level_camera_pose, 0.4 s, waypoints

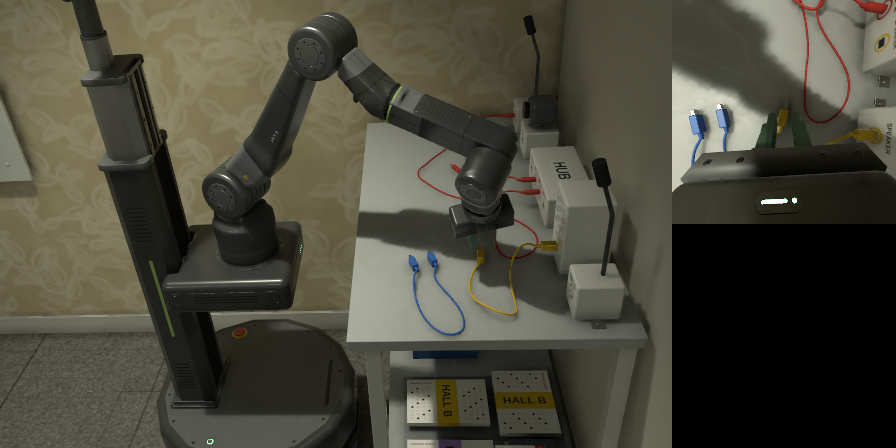R 212 795 1095, 9 90 43, 99 -14 9, 20. Base. Camera 843, -5 55 83, 100 9 0
R553699524509590543599486509020 B500500500

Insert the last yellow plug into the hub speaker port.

R550699525539585535592464485020
